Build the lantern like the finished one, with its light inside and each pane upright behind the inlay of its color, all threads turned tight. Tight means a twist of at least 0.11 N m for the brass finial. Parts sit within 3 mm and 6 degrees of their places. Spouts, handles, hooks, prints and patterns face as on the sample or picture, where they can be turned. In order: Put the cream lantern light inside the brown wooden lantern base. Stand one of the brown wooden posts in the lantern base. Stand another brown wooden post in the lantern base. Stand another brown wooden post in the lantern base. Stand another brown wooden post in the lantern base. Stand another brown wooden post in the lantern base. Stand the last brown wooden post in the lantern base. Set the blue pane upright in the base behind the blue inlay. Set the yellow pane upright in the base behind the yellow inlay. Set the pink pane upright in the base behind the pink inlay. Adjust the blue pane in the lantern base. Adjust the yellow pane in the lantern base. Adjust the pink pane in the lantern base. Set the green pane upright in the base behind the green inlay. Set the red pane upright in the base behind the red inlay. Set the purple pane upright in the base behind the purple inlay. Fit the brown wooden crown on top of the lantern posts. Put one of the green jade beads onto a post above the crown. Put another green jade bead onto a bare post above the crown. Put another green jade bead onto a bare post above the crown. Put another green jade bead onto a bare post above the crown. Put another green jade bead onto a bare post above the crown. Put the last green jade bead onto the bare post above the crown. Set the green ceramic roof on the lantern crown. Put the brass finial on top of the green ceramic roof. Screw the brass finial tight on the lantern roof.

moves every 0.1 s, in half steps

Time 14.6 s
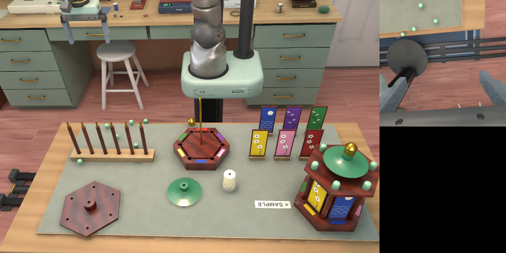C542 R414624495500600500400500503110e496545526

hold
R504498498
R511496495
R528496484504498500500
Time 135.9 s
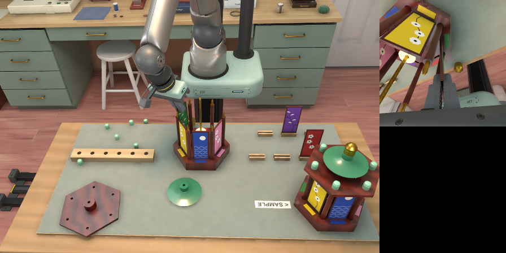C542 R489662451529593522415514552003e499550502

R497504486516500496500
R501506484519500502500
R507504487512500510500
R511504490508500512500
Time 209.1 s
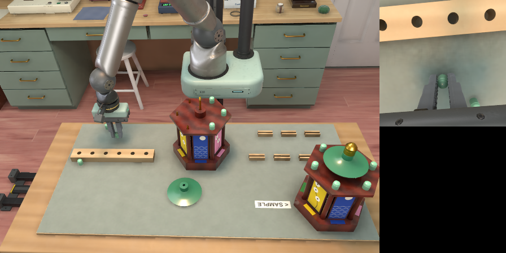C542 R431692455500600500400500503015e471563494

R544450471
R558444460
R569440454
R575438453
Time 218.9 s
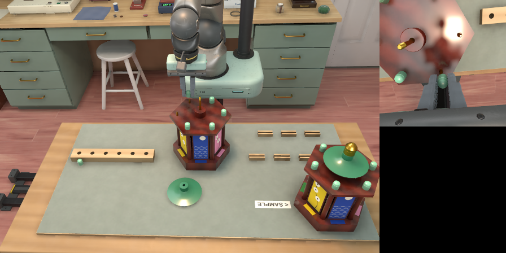C542 R495650454500600500400500503015e511543529

R506506499
hold
hold
hold
R500506500
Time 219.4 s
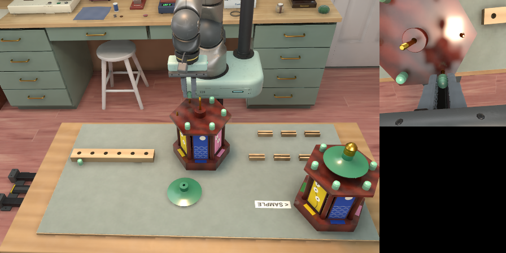C542 R495651454500600500400500503015e511543529

R500512500
R500520500
R498522501
R498518501
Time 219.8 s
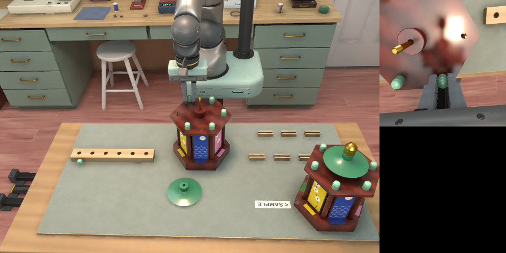C542 R495655455500600500400500503015e510543526

R500514500
hold
hold
R500502500500500500516
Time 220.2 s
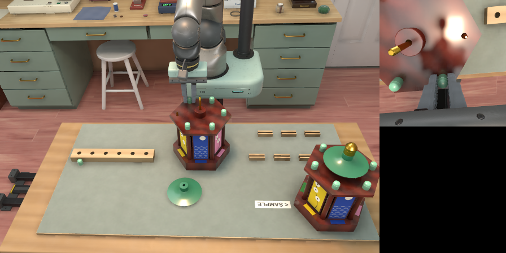C542 R495656455500600500400500503015e510543525

hold
hold
hold
R500498500
R500490500
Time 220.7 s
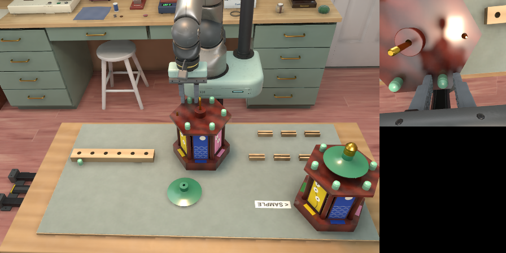C542 R495656455500600500400500503031e510544525

R500478500
R496466502
R492458502
R476466501
